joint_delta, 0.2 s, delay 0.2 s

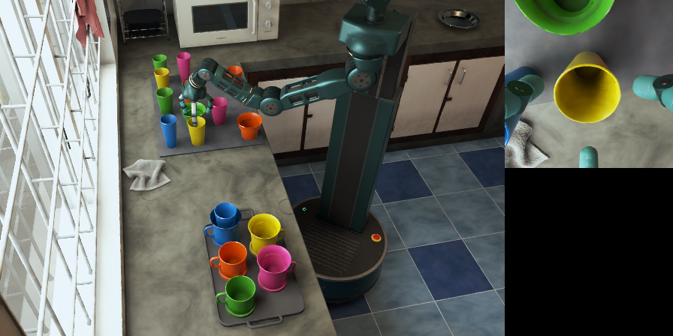R joints 69 56 67 -13 -86 -162, 269 -577 154, 0 1 -100, 1 100 1, 86, tips 0 -52 152, 44 26 152, -44 26 152. Torso joints 598. Base. Camera 1561 351 1375, -64 -33 -69, -47 88 1

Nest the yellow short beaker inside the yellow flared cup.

R499482493499524507501t500500500i500500500m500500500 B500500500
